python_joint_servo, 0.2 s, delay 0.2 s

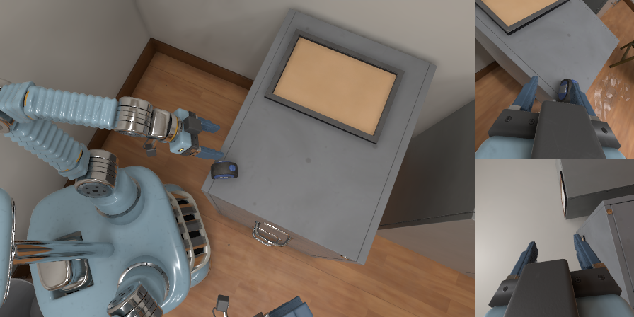R joints -15 -31 -13 128 140 6 -77, 462 -296 192, 99 15 0, 0 0 -100, 74. L joints -14 -18 15 117 -20 44 24, 418 118 103, 66 -27 -70, -21 -96 18, 66. Torso joints 185. Camera 394 -142 961, 7 23 -97, 94 -34 -1
right.servo_j([-0.269, -0.535, -0.233, 2.235, 2.442, 0.105, -1.342])
right.gripper.move(0.074)
left.servo_j([-0.246, -0.307, 0.257, 2.048, -0.348, 0.775, 0.420])
left.gripper.move(0.066)
torso.move(0.185)

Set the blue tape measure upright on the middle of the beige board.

right.servo_j([-0.267, -0.535, -0.232, 2.237, 2.442, 0.108, -1.342])
left.servo_j([-0.290, -0.363, 0.409, 2.200, -0.514, 0.740, 0.545])
